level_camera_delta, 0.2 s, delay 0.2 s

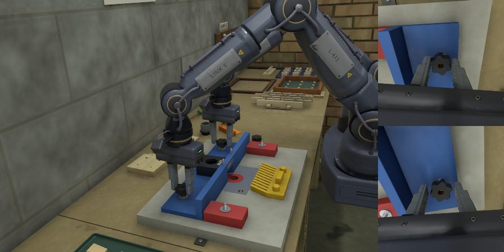R 79 436 1008, 0 100 0, -85 0 52, 44. L -44 434 734, 0 100 0, -85 0 53, 34. Base. Camera 503, -2 35 94, 100 6 0

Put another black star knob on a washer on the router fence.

R500501501500486500505 L500502500500500500466 B500500500
